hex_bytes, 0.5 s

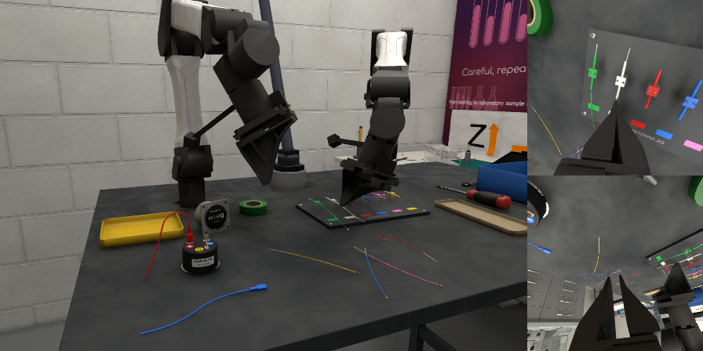R 1 135 586, 49 87 -8, 15 1 99, 13. L 168 219 727, -32 95 -7, 89 32 34, 0. Camera 252, 0 22 98, 100 0 0

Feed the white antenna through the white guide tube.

800800800800800800D148058077F77F17F3806CCC
